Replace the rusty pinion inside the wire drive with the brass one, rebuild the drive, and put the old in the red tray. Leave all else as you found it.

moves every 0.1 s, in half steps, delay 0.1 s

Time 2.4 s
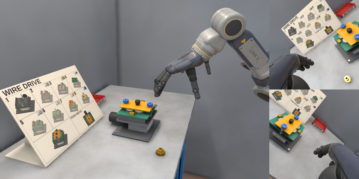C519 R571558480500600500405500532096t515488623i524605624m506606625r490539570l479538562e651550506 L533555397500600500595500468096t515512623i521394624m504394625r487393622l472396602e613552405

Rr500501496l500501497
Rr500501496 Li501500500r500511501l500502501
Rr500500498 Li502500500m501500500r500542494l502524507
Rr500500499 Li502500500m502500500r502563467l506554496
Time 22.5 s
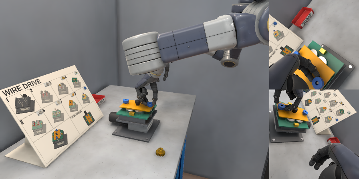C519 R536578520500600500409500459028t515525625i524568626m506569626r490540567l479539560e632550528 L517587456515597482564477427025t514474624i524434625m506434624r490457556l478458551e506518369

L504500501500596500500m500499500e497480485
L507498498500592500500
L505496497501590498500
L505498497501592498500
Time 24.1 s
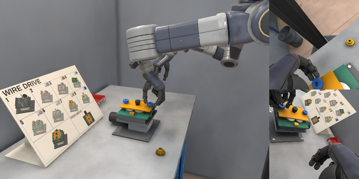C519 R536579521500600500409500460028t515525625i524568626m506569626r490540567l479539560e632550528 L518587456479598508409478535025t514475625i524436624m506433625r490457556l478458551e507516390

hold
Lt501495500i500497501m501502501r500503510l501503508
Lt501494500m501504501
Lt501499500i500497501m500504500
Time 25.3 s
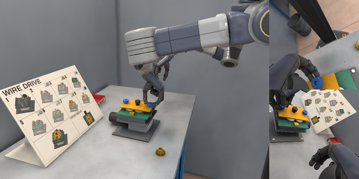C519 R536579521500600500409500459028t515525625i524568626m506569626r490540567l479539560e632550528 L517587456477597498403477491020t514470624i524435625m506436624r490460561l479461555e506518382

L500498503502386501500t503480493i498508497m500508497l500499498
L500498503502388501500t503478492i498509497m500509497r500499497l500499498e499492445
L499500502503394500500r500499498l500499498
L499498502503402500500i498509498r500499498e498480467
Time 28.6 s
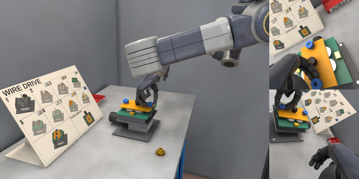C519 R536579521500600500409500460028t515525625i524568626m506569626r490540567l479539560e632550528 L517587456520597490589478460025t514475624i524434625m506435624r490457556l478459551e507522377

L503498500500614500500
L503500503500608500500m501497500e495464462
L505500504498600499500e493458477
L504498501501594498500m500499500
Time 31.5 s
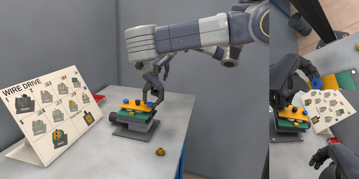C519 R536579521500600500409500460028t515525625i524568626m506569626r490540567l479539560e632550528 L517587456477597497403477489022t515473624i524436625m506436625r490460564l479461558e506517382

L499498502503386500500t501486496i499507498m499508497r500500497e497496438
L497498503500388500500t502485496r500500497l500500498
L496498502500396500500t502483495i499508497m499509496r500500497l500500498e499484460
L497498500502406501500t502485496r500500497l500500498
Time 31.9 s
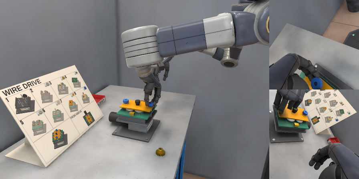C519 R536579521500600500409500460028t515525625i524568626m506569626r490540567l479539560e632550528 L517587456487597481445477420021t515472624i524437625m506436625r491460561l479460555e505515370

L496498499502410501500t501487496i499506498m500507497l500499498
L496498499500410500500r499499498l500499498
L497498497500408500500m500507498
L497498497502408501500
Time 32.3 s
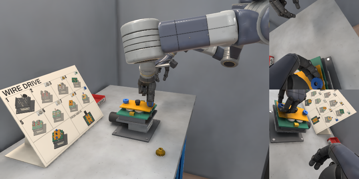C519 R536579521500600500409500460028t515525625i524568626m506569626r490540567l479539560e632550528 L517587456502597477509477403021t515472624i524437625m506436625r490460558l479459552e505512368

L495498496502408501500r500499499l500499499
L497498495500404500500
L497498495500394500500e503524541
L497498495500386500500t500487496r500498499
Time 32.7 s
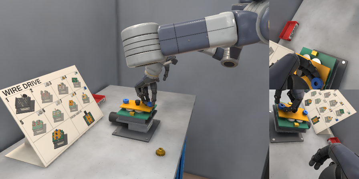C519 R536579521500600500409500460028t515525625i524568626m506569626r490540567l479539560e632550528 L517587456516597485571478433021t515472624i524437625m506436625r490459557l478458551e506517372

L498498493500382500500t500486496i499507498e509534559
L498500493500382500500t501483495i499507498m500508496e512534561
L501498493500382500500t502481494i499508497m500509496e516534562
L502498491500382500500t502479494m500509496
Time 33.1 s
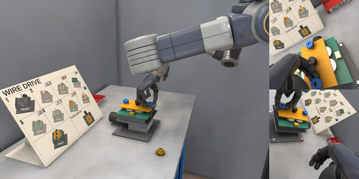C519 R536579521500600500409500460028t515525625i524568626m506569626r490540567l479539560e632550528 L516587456522598504597478513020t514473624i524438625m506437625r490457556l478458551e508525385

L504498493498384499500m499510496e522536549
L504498493498398499500t503478493i498508498m499511496e520528539
L504498495500442500500
Lt503481494m500510496
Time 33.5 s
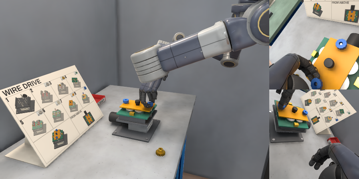C519 R536579521500600500409500460028t515525625i524568626m506569626r490540567l479539560e632550528 L516587456513598518559478578020t514472624i524438625m506436625r490457556l478458551e512532393

Lt503485496i499506498m500508497
hold
Lt501490498i499504499m500505498
Lt500497500i500501500m500501500
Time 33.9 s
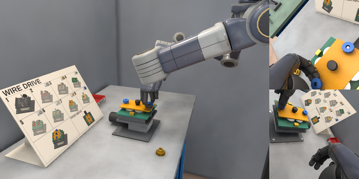C519 R536579521500600500409500459028t515525625i524568626m506569626r490540567l479539560e632550528 L517587456512598518557478579021t514473624i524438625m506436625r490457556l478458551e513532393

Lt500501500i500499500m500499500
Lt500502500i500498500m500498500
L501500498501514498500i500497500m500497500
L498498499500558500500m500498500
L497496500500598500500e478464464
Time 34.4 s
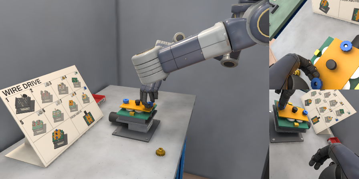C519 R536579521500600500409500459028t515525625i524568626m506569626r490540567l479539560e632550528 L516587456516597515572478566026t514475624i524434625m506433625r490457556l478458551e511530391

L499496502500614500500
L502498501500616500500i500499500m500499500r500500501l500500501e479460447
L502498501500616500500r500502504l500500503
L500498503500616500500i500498500r500501503l500501503e487464440
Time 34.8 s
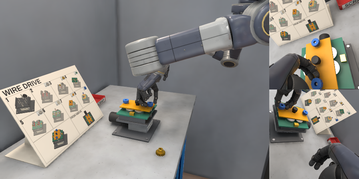C519 R536579521500600500409500459028t515525625i524568626m506569626r490540567l479539560e632550528 L516587456522597497597478487027t514475624i524433625m507432625r490458558l478458552e507522380

L503498503500616500500i500499500e490462443
L506498502500614500500r500500502l501502503
L505500504501606498500m500496501e495462465
L503500503501596498500t501499500r500500502l501501503e495460478
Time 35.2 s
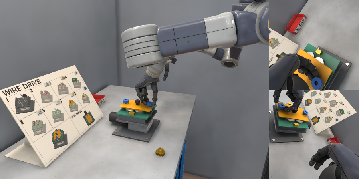C519 R536579521500600500409500459028t515525625i524568626m506569626r490540567l479539560e632550528 L517587456510597479546477414028t514475624i524432625m506431626r490459561l479461556e505513370

L503498500501590498500m500499500r500500502l500500502
L504498498501588498500m500501500l500500502
L504496498501586498500m500501500r500500502l500500502
L504498498500588500500r500500502e501514508
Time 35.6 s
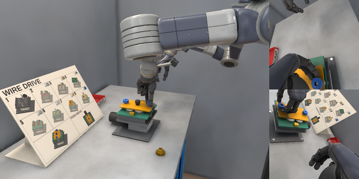C519 R536579521500600500409500460028t515525625i524568626m506569626r490540567l479539560e632550528 L517587456498597477491477403027t515475624i524432625m506432626r490459563l479461558e505511368

L505500497502590501500
L505500497500594500500i500499500r500501501
L505500497500602500500r500501501e501518542
L507500495500610500500
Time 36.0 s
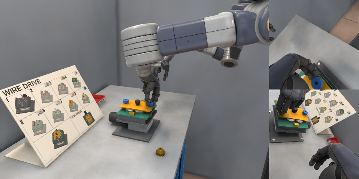C519 R536579521500600500409500460028t515525625i524568626m506569626r490540567l479539560e632550528 L517587456483597484429477433028t515475624i524432625m506432626r490459565l479461559e505516374

L504500493500616500500r500500501e502502564
L504500493500618500500e504494568
L501500493500616500500e507490568
L499500494500598500500
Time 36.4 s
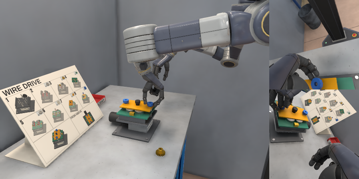C519 R536579521500600500409500459028t515525625i524568626m506569626r490540567l479539560e632550528 L517587456478597505405478521028t515475624i524431625m506432626r490459566l479461559e506515387

L501500496500552500500
L500500497499514502500
L500500497499502502500
hold
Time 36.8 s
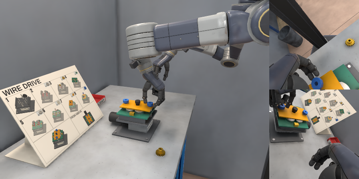C519 R536579521500600500409500460028t515525625i524568626m506569626r490540567l479539560e632550528 L517587456479597508409478535028t515475624i524431625m506432626r490459566l479461559e507515391

hold
Lt500495500i500505500m500506500
hold
Lt500498500i500505500m500506500
L501498496t500495499i499502500m500502499
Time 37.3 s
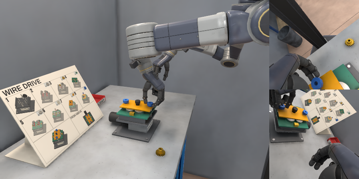C519 R536579521500600500409500460028t515525625i524568626m506569626r490540567l479539560e632550528 L517587456479597508409478535023t515473625i524435626m506436626r490459566l479461559e507515391

Lt501486496i499505498m500506497r500500498l500500498
L500498497502492501500t502477493i498509497m500509495r500500497
L501498498502450501500t502476492i499510497m500511495l501500497e495502478
L502498501500406500500i498511497m499512495r500500497
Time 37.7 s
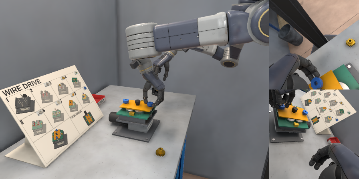C519 R536579521500600500409500460028t515525625i524568626m506569626r490540567l479539560e632550528 L517587456477597504405477519020t515471624i524435625m507436625r490459563l479461557e506515388

L502498501500388500500r500500497l501499498e494510441
L500498503502384501500l500499498
L499498502502386501500m500511496r500500497l500500498e497496438
L499498502502388501500l500500498
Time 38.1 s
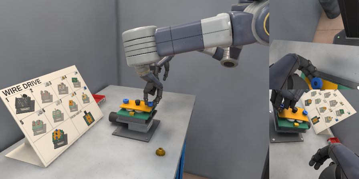C519 R536579521500600500409500459028t515525625i524568626m506569626r490540567l479539560e632550528 L517587456482597485423477440020t514471624i523435625m505437625r491459560l479460554e505516375

L499498502502396501500t504477492r499499497l500499498e497476459
L497498500502406501500
L497498500502410501500
L498498499500412500500r500499498l500499498e500494487
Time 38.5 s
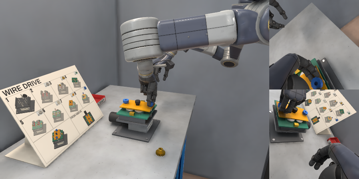C519 R536579521500600500409500459028t515525625i524568626m506569626r490540567l479539560e632550528 L517587456498597477492477403020t515471624i523435625m506437625r490459557l478459552e505511368

L498498499500412500500
L497498497500410500500
L497498497500408500500e499504517
L498498496500404500500
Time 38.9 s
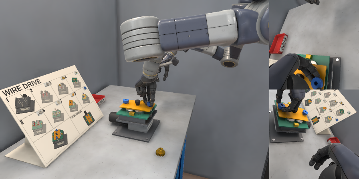C519 R536579521500600500409500459028t515525625i524568626m506569626r490540567l479539560e632550528 L517587456513597481555477420020t515471624i523435625m506437625r490458556l478458551e505512369

L498498496500396500500
L498498496500388500500e504528552
L499498494500384500500
L499498494500382500500e511532563
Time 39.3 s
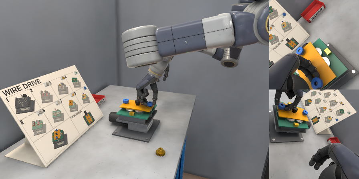C519 R536579521500600500409500460028t515525625i524568626m506569626r490540567l479539560e632550528 L517587456522597498597478488020t515471624i523435625m506437625r490458556l478458551e506519378

L499498494498382499500
L501498493498382499500e519536559
L502498494498382499500
L502498494498394499500e521534543
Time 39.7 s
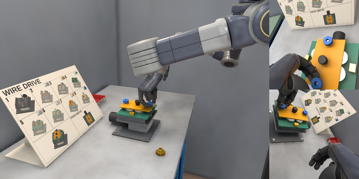C519 R536579521500600500409500459028t515525625i524568626m506569626r490540567l479539560e632550528 L517587456516597516570478567020t515471624i523436625m506437625r490458556l478458551e510527390

L502498494498436499500
hold
hold
Lt503478493m500510496r500499500
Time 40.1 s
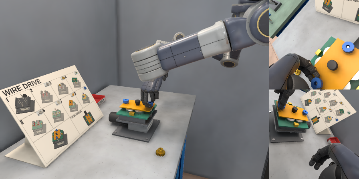C519 R536579521500600500409500460028t515525625i524568626m506569626r490540567l479539560e632550528 L517587456512598518557478579020t515471624i523436625m506437625r490458556l478458551e512530393

L500498497t501489497i500505498m500505498
Lt500501500i500499500m500499500r500501500
Lt500501500i500498500m500498500r500501500
L500498497501508498500t500502500i499497500m500497500
L500498500501548498500t500502500i500497500m500497500
L499498502500594500500i500498500e481466469
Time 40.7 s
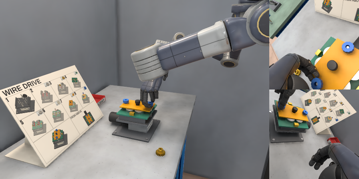C519 R536579521500600500409500459028t515525625i524568626m506569626r490540567l479539560e632550528 L516587456516597516569477569026t514475625i523432625m506433626r490458556l478458551e511528391

L499496502500614500500
L500496500500616500500m500499500r500501502l500501501e479458450
L502498501500616500500
L503498503500616500500t501500500l501503503e487462443
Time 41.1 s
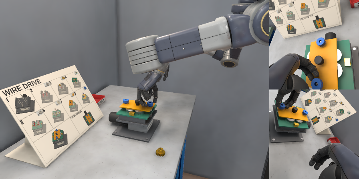C519 R536579521500600500409500460028t515525625i524568626m506569626r490540567l479539560e632550528 L516586456522597500597478502028t514476625i523432625m506432626r490459557l478459551e506520381

L503498503500616500500r500500504l501501505
L504498501500614500500l500501504e495468447
L504500501501606498500t500499500m501498500r500500503l500501503e495458462
L504500501501598498500r500500502l500500502
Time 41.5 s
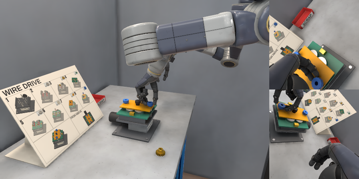C519 R536579521500600500409500459028t515525625i524568626m506569626r490540567l479539560e632550528 L517586456514597482564477427028t515476625i523432625m506432625r490459561l478461556e505511370

L503498503501592498500r500500502l501500502e500482482
L504498501501588498500r500500502
L504498498500586500500r500500502l500500502
L505498497500588500500r500500502
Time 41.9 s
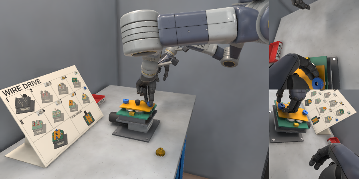C519 R536579521500600500409500459028t515525625i524568626m506569626r490540567l479539560e632550528 L517586456500597477502477403028t515475625i523432625m507432625r490459564l479461558e505509368

L507500498501590498500r500500502l500500501e501524514
L505500497501592498500
L504498495500600500500e501520540
L505500494502610501500
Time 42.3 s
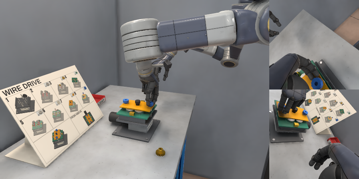C519 R536579521500600500409500460028t515525625i524568626m506569626r490540567l479539560e632550528 L517586456486597482440477424028t515475625i523432625m507432625r490459566l479461559e505514373

L505500494502614501500e503508559
L504500493500616500500e504496568
L501500493499618502500e507494570
L499502494499606502500
